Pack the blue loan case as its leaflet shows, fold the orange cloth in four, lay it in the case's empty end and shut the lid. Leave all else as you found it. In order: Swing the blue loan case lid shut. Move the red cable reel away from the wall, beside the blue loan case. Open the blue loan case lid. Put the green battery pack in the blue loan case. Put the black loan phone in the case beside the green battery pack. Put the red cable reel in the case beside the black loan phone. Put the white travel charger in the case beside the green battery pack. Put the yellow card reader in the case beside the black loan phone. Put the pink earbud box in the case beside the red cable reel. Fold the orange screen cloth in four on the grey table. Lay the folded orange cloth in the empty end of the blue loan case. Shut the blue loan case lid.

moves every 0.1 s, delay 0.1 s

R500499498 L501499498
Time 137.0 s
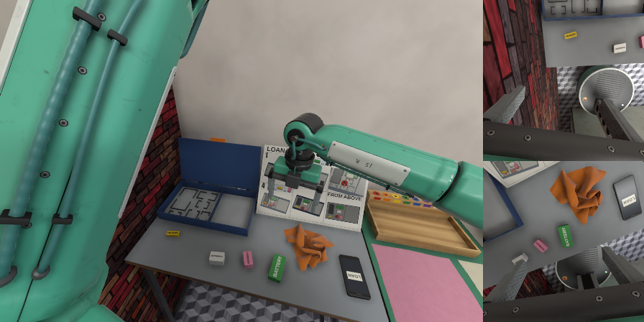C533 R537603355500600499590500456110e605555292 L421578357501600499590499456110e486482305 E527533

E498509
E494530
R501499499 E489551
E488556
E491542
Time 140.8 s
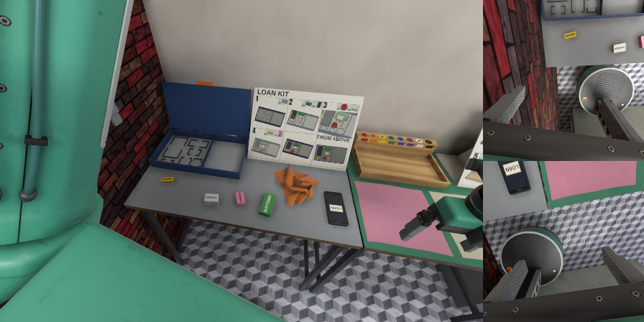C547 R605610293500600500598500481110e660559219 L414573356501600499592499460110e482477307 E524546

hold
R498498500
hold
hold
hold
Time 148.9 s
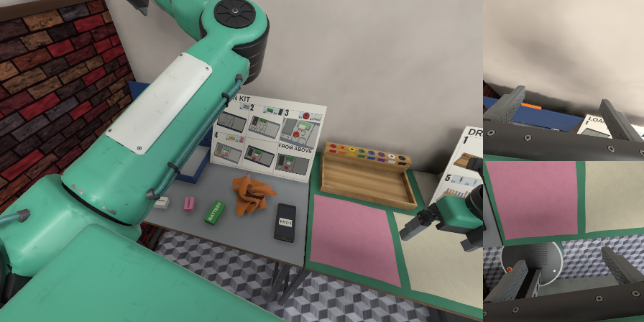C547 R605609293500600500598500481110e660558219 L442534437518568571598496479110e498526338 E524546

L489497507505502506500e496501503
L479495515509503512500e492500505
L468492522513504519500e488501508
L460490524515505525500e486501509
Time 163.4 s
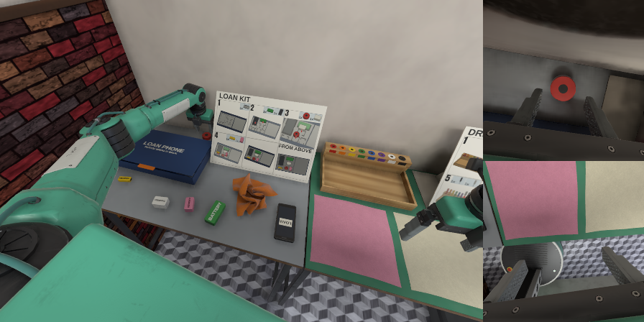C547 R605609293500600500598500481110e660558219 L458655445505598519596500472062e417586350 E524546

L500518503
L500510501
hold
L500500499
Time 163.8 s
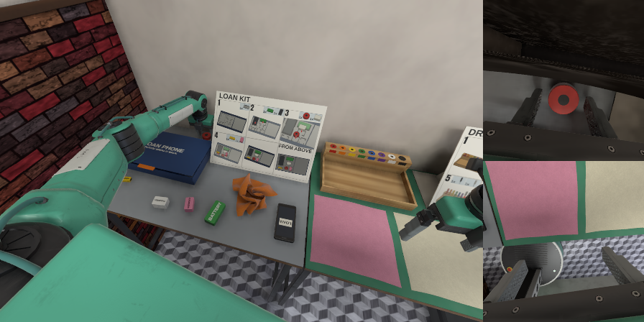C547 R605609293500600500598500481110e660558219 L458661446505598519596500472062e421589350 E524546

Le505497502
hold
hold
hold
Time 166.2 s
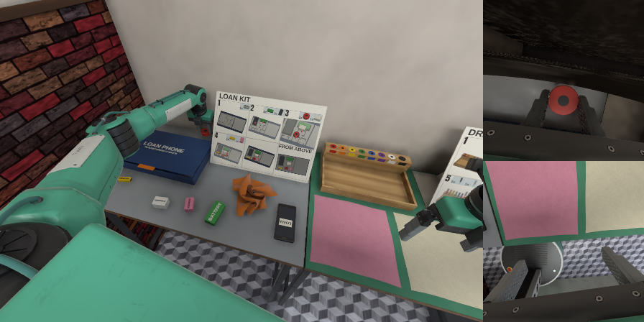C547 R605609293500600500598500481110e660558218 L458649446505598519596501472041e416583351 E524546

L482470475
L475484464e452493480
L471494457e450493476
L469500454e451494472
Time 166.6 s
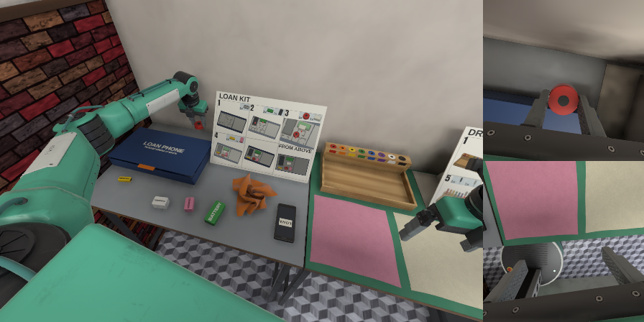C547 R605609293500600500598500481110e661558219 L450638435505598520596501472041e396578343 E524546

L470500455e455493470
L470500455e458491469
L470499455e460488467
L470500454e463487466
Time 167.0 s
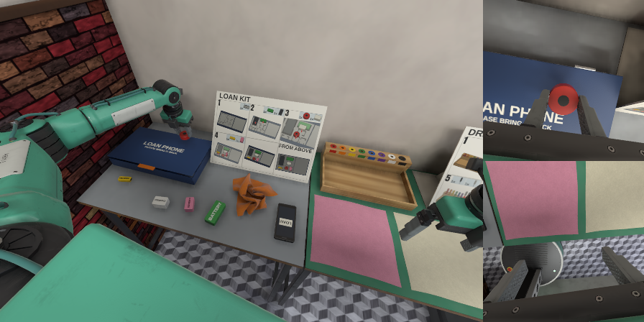C547 R605609293500600500598500481110e661558219 L438638416505598520596501472041e377574329 E524546

L469500454e465483465
L469499455
L470499455
L470500454
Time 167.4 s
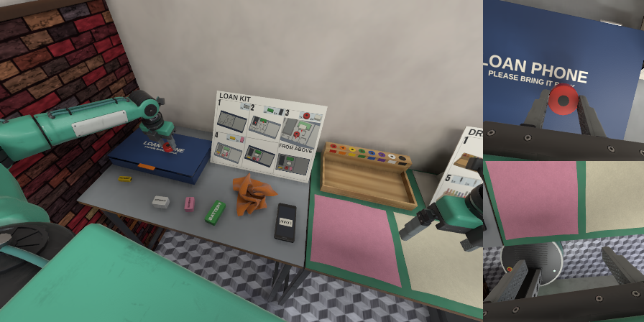C547 R605609294500600500598500481110e661558219 L425638398505598520596501472041e363566313 E524546

L470499455
L471500456
L472505457
L477520465
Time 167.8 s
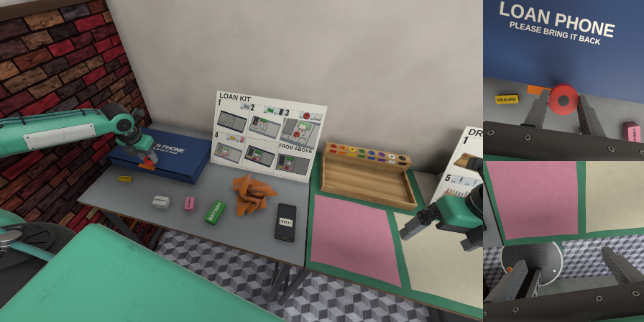C547 R605609294500600500598500481110e661558219 L414638381505598520596501472041e356557301 E524546

L483534475
L491541486
L497539495
L500531498
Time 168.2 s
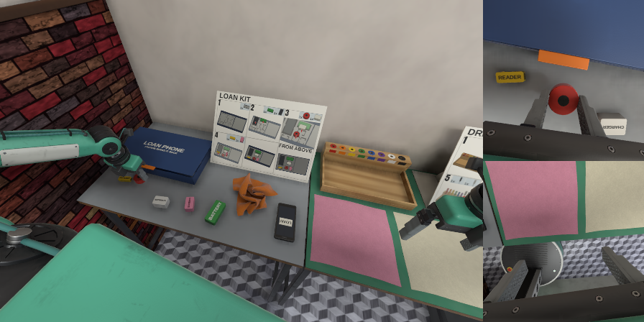C546 R605609294500600500598500481110e661558220 L406651370505598519596500472041e354552296 E524546

L500520499
L500509499
hold
hold
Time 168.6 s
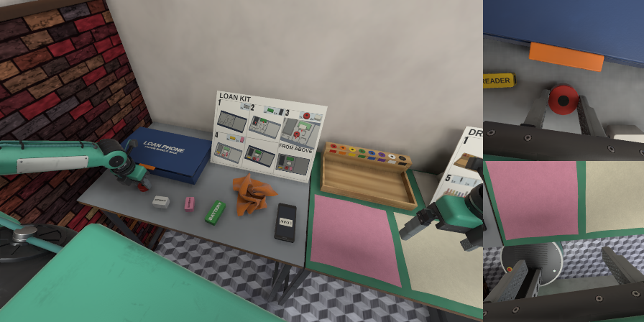C547 R605609294500600500598500481110e661558219 L406661370505598519596500472041e355556299 E524546

hold
L500500499500500500521
hold
hold
hold
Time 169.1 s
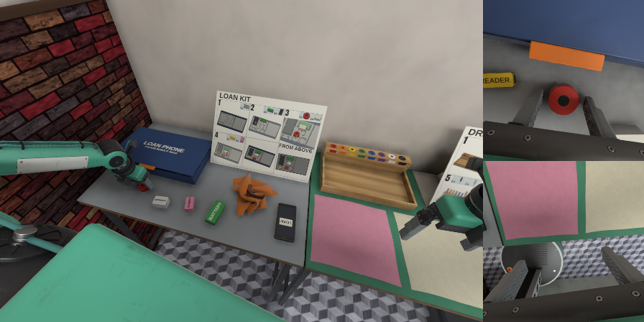C547 R605609294500600500598500481110e661558219 L406661370505598519596500472062e355556299 E524546

L501493499
L501482499
L500472499502500499500
L500467500505500498500
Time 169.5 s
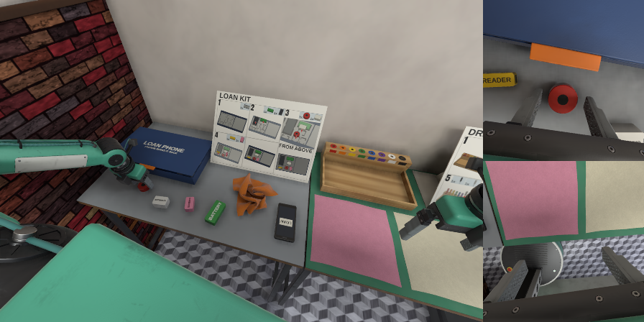C547 R605609294500600500598500481110e661558219 L406658370505598519596500472062e354555298 E524546

L501467503510500497500
L501470506514499497500e494487480
L500475512516499496500
L499480519516500495500
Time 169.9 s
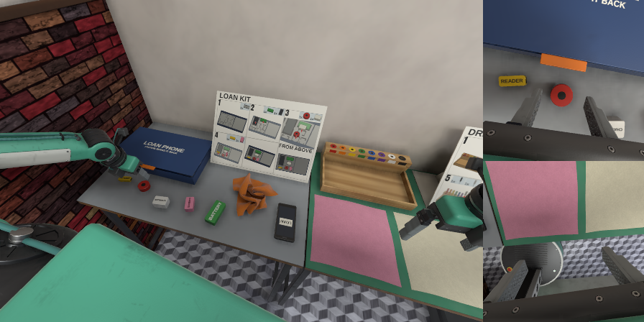C547 R605609294500600500598500481110e661559219 L406645372509594532596501473062e352548290 E524546

L498487517512501496500
L499493509506500498500
hold
hold
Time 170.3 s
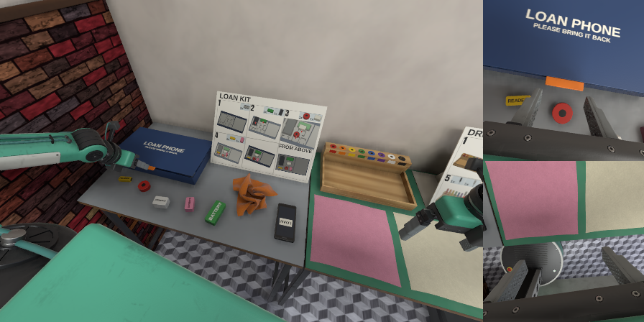C547 R605609294500600500598500481110e661559219 L406639378513587547596500473062e351546286 E524546

hold
L500507501500500500526
L500515504
L502520507
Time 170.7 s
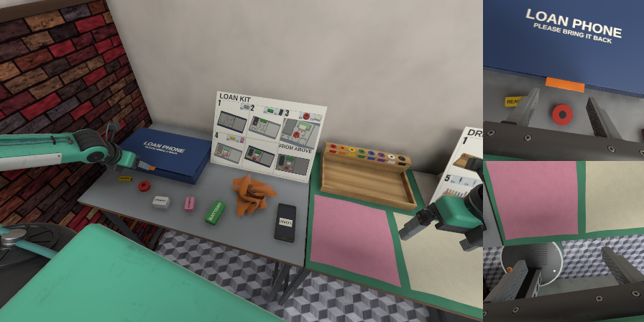C546 R605609294500600500598500481110e661559220 L406642379513587547596500473081e351547287 E524546

L503519509
L502515507
L502511505
hold
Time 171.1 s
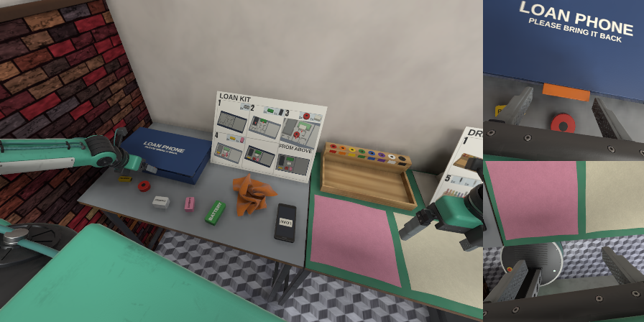C547 R605609294500600500598500481110e661559219 L407649382514587547596500473088e353551293 E524546

hold
hold
L500499499
L500499499501500500476
hold
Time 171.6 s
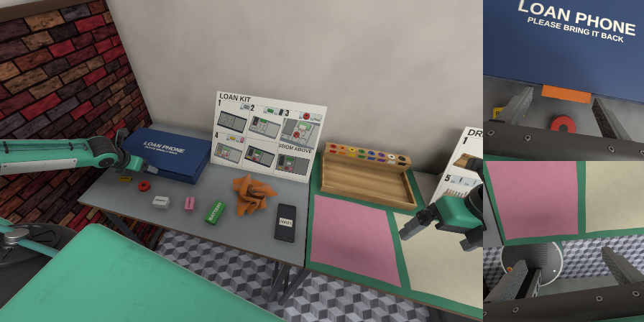C547 R605609294500600500598500481110e661559219 L407650383514587548596500473084e353552294 E524546

hold
hold
L499497500
L500490500500500500492
L500480502
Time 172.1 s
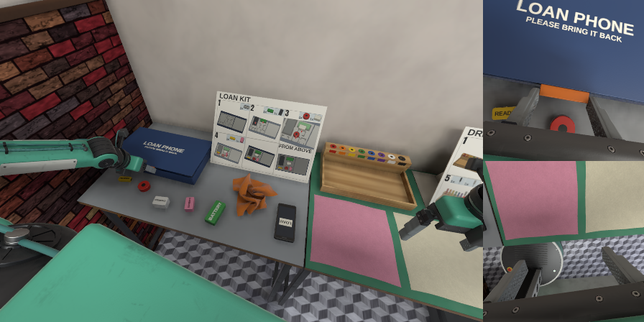C547 R605609294500600500598500481110e661559219 L407650383514587547596500472070e353552293 E524546

L501468505
L502459508
L504452514
L506449520
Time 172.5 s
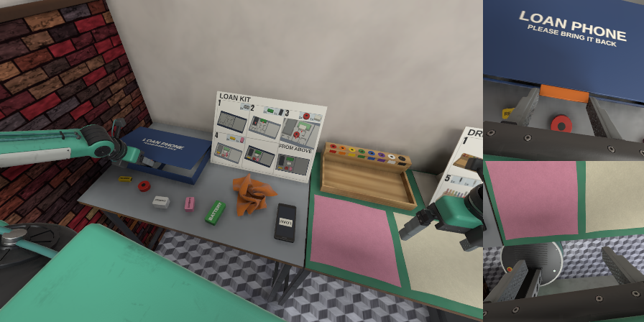C547 R605609294500600500598500481110e661559219 L408637385513587547596501472070e352549290 E524546

L507449525
L508451530
L510455535501500500500
L511459538
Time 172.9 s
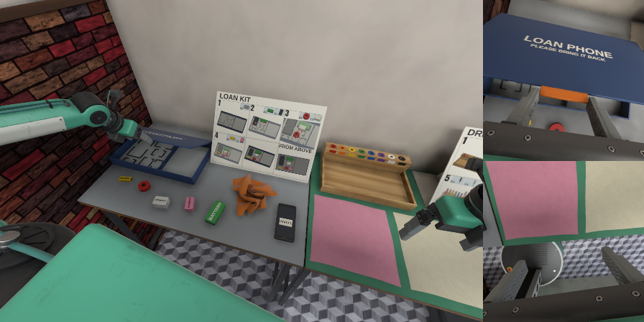C546 R605609294500600500598500481110e661559220 L410618394514587547596500472070e353550293 E524546

L512465542
L513468545
L514474548
L514479551e530519547
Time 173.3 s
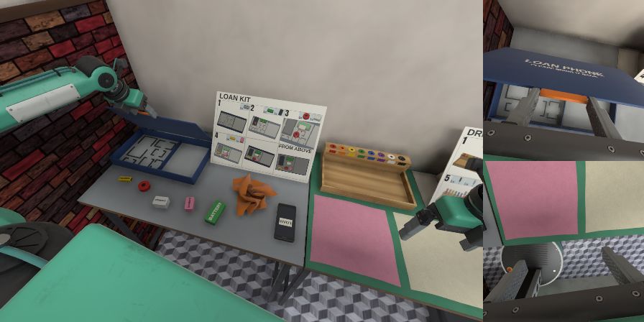C546 R605609294500600500598500481110e661559220 L415603411513587547596500472070e358559307 E524546

L515485552e534515546
L514490551
L513495547
L511499541
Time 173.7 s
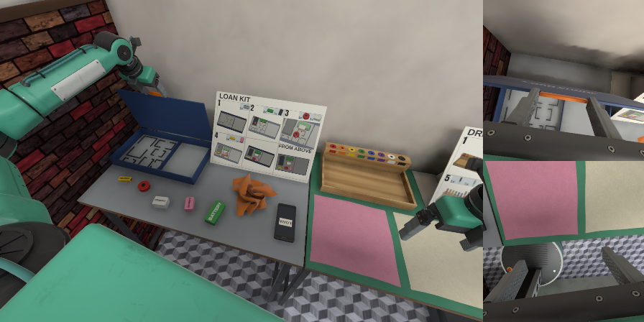C547 R605610294500600500598500481110e660559219 L422595435514587547596500472070e376567329 E524546

L509501533
L507502525
L503501514
hold
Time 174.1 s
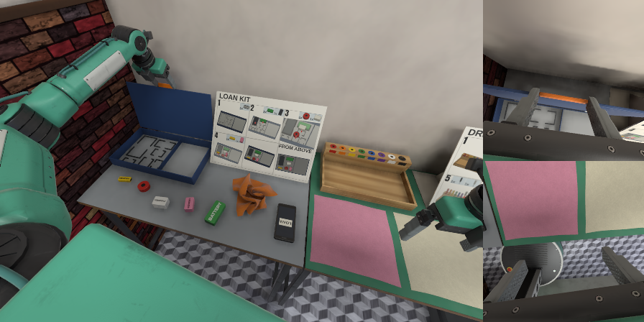C547 R605609293500600500598500481110e660559219 L425596447513587547596500472070e384568336 E524546

L499499499
hold
L499499499500500500520
hold
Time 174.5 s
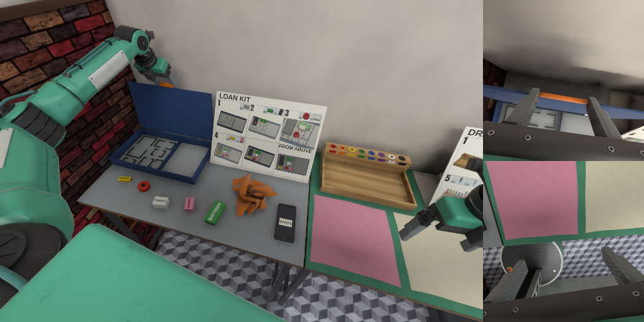C547 R605609293500600500598500481110e661559219 L426596448513587548596500472070e385568337 E524546

hold
hold
L501498496
L498494487
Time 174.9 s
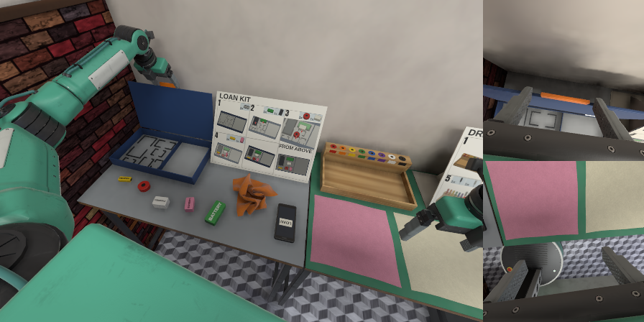C547 R605609293500600500598500481110e661558219 L426596449513587547596500472090e386568337 E524546

L496491475
L499493463500499500500
L504497457499498499500
L508503461497492498500
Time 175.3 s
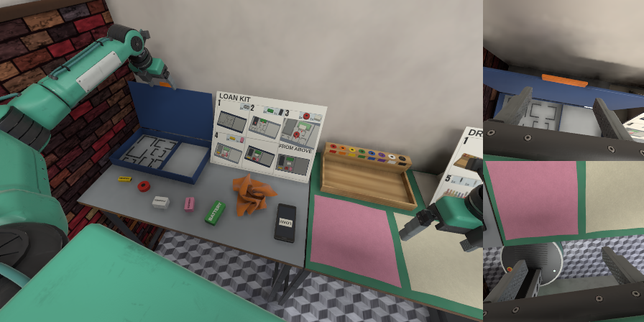C547 R605609293500600500598500481110e661559219 L425594437513587548596500473090e376567329 E524546

L512508467495486498500e491496491
L519514465494484497500
L523517458493484497500
L525519454493484497500
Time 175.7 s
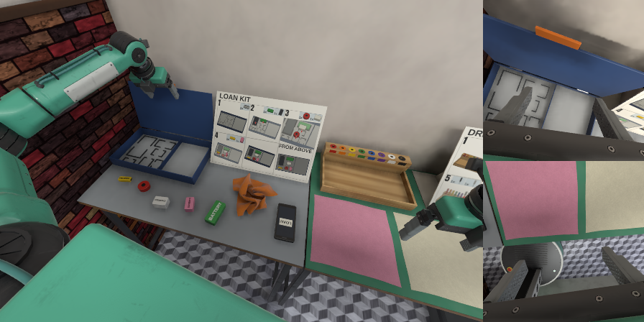C547 R605609294500600500598500481110e661559219 L430598424508589544599496490090e372566325 E524546

L525518454494483497500
L525519454494483497500
L525519454493484497500
L525520454493484497500
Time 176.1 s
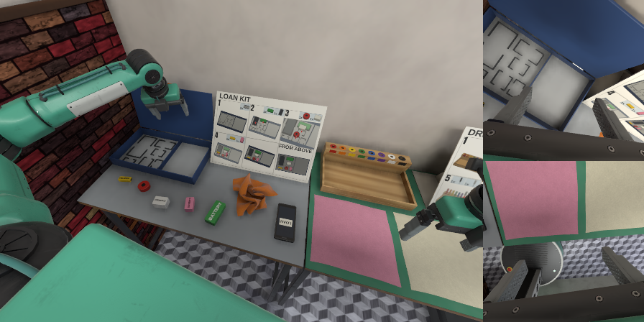C547 R605609294500600500598500481110e661559219 L442607403502593536598491518090e371568324 E524546

L525519455493483497500
L525519454493483497500
L526519454494483497500
L526519454494484498500e511510510
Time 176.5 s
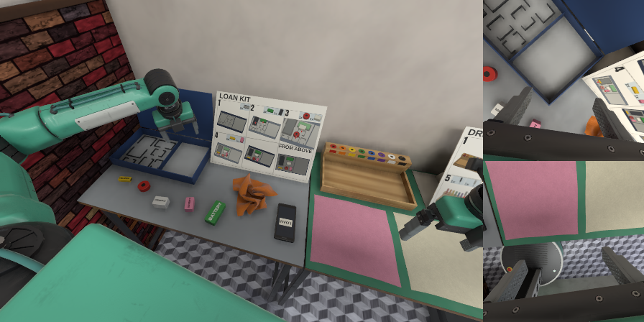C547 R605609294500600500598500481110e661559219 L453616383498596527590490542090e373571325 E524546

L526519455493484497500e513510511
L526519454493483497500e513512511
L525519454494483497500
L526519454494484497500
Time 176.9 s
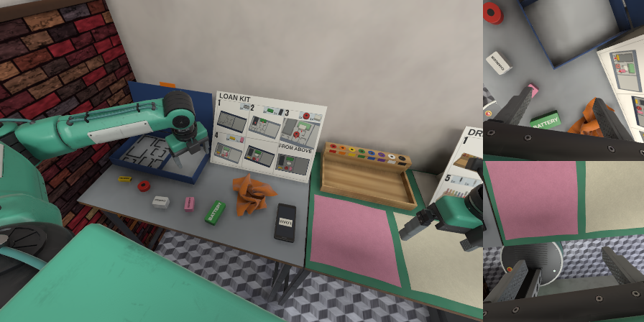C547 R605609294500600500598500481110e661558219 L464624364496598517576492564090e378576330 E524546

L525518456494484497500
L520516463493483497500
L516515472494483497500
L513523477495486497500
